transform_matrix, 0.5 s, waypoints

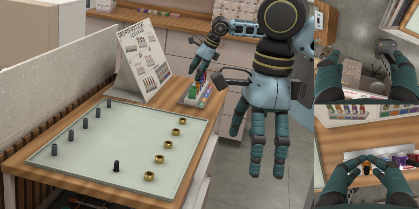R 280 -582 978, 29 -15 -95, -46 -89 0, 0, tips 19 -7 131, 19 8 131, -19 22 131, -19 -23 131. L 357 403 1162, 0 0 -100, 0 -100 0, 112, tips 19 66 131, 19 -66 131, -19 -66 131, -19 66 131. Base. Camera 585 973 1459, -10 -92 -38, -99 6 10
right matrix: 0.841 -0.457 0.290 0.280 -0.432 -0.890 -0.149 -0.582 0.326 0.000 -0.945 0.978; gripper: 0.000; thumb: 0.019 -0.007 0.131; index: 0.019 0.008 0.131; middle: -0.019 0.022 0.131; ring: -0.019 -0.023 0.131
left matrix: 1.000 0.001 -0.002 0.357 0.001 -1.000 0.001 0.403 -0.002 -0.001 -1.000 1.162; gripper: 0.112; thumb: 0.019 0.066 0.131; index: 0.019 -0.066 0.131; middle: -0.019 -0.066 0.131; ring: -0.019 0.066 0.131
base: 0.000 0.000 0.000

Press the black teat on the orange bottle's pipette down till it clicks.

right matrix: 0.889 -0.458 0.014 0.253 -0.458 -0.889 -0.003 -0.568 0.014 -0.004 -1.000 0.999; thumb: 0.019 -0.006 0.130; index: 0.019 0.006 0.130
left matrix: 1.000 0.001 -0.002 0.357 0.001 -1.000 0.000 0.403 -0.002 0.000 -1.000 1.162
